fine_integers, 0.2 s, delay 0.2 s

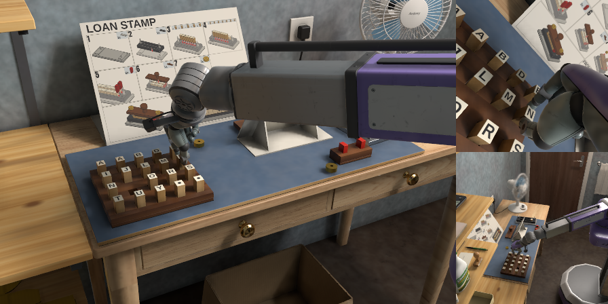R 672 371 58, 1 -14 -99, 100 6 0, 0, tips 15 36 121, 16 64 122, 6 33 80, -8 30 72, -16 31 63. Base. Camera -160 612 566, 80 -33 -50, -38 -93 1
67220,37125,5780,20839,22080,-1460,0,1530,3606,12126,1564,6399,12242,642,3318,7993,-805,2966,7232,-1622,3080,6297,0,0,0

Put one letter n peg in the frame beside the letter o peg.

67164,37109,6069,20839,22080,-1460,0,1702,4883,11711,1772,5109,11941,647,3179,7356,-797,2801,6611,-1622,2980,5897,8,12,0
